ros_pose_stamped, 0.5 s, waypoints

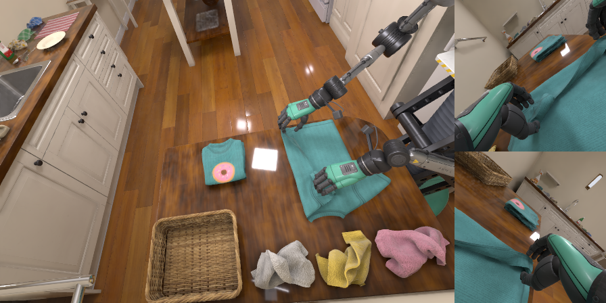R 534 -94 818, 26 0 -97, 97 3 26, 36, tips 15 21 124, 21 73 125, 4 73 125, -12 73 122, -28 75 109. L 472 158 821, 22 0 -97, -97 0 -22, 36, tips 14 -21 124, 21 -73 125, 4 -73 125, -13 -73 122, -28 -75 109. Base. Camera 681 465 1556, 13 -56 -82, -98 7 -20
right_pose: {position: {x: 0.5335, y: -0.0936, z: 0.8180}, orientation: {x: 0.690, y: 0.712, z: 0.090, w: 0.094}}
right_gripper: {position: 0.0362}
right_thumb: {thumb_x: 0.0151, thumb_y: 0.0214, thumb_z: 0.1245}
right_index: {index_x: 0.0211, index_y: 0.0726, index_z: 0.1255}
right_middle: {middle_x: 0.0040, middle_y: 0.0726, middle_z: 0.1254}
right_ring: {ring_x: -0.0124, ring_y: 0.0731, ring_z: 0.1217}
right_little: {little_x: -0.0276, little_y: 0.0750, little_z: 0.1093}
left_pose: {position: {x: 0.4715, y: 0.1583, z: 0.8205}, orientation: {x: -0.704, y: 0.702, z: -0.079, w: 0.079}}
left_gripper: {position: 0.0363}
left_thumb: {thumb_x: 0.0144, thumb_y: -0.0212, thumb_z: 0.1243}
left_index: {index_x: 0.0212, index_y: -0.0726, index_z: 0.1251}
left_middle: {middle_x: 0.0036, middle_y: -0.0725, middle_z: 0.1253}
left_ring: {ring_x: -0.0125, ring_y: -0.0733, ring_z: 0.1216}
left_little: {little_x: -0.0275, little_y: -0.0752, little_z: 0.1092}
base: {forward: 0.0000, left: 0.0000, turn_left: 0.000}

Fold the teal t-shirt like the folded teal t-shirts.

right_pose: {position: {x: 0.5290, y: -0.0888, z: 0.8302}, orientation: {x: 0.669, y: 0.742, z: 0.027, w: 0.034}}
right_gripper: {position: 0.0468}
right_thumb: {thumb_x: 0.0150, thumb_y: 0.0160, thumb_z: 0.1245}
right_index: {index_x: 0.0211, index_y: 0.0772, index_z: 0.1255}
right_middle: {middle_x: 0.0040, middle_y: 0.0781, middle_z: 0.1255}
right_ring: {ring_x: -0.0125, ring_y: 0.0777, ring_z: 0.1217}
right_little: {little_x: -0.0277, little_y: 0.0815, little_z: 0.1093}
left_pose: {position: {x: 0.4868, y: 0.1467, z: 0.8263}, orientation: {x: -0.708, y: 0.706, z: -0.011, w: 0.009}}
left_gripper: {position: 0.0468}
left_thumb: {thumb_x: 0.0152, thumb_y: -0.0148, thumb_z: 0.1243}
left_index: {index_x: 0.0212, index_y: -0.0790, index_z: 0.1251}
left_middle: {middle_x: 0.0036, middle_y: -0.0789, middle_z: 0.1253}
left_ring: {ring_x: -0.0125, ring_y: -0.0784, ring_z: 0.1216}
left_little: {little_x: -0.0275, little_y: -0.0804, little_z: 0.1093}
